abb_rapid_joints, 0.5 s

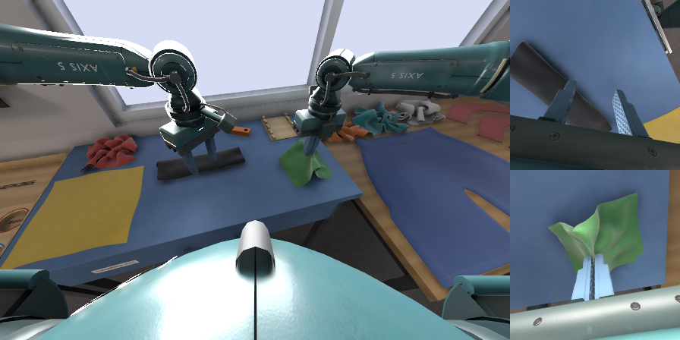R joints 108 37 -109 99 -76 80 44, 470 -154 881, 0 1 -100, 26 -97 -1, 3. L joints 115 37 -109 113 -73 81 -54, 398 128 908, -1 1 -100, -82 58 1, 51. Torso joints 285. Base. Head 0 49. Camera 107 0 1210, 66 0 -75, 0 -100 0
T_ROB_R: MoveAbsJ [108.5,36.6,-109.2,99.0,-76.4,79.6,43.8], vmax, fine, tool0;
T_ROB_R: g_MoveTo 2.7;
T_ROB_L: MoveAbsJ [114.9,36.9,-108.6,113.2,-72.7,80.6,-53.8], vmax, fine, tool0;
T_ROB_L: g_MoveTo 50.6;
Set_torso [285.4];
Set_base [0.0,0.0,0.0];
Set_head [0.1,48.8];

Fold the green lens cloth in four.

T_ROB_R: MoveAbsJ [113.6,40.5,-106.4,100.3,-72.5,86.0,41.7], vmax, fine, tool0;
T_ROB_R: g_MoveTo 0.0;
Set_base [0.1,0.0,0.0];
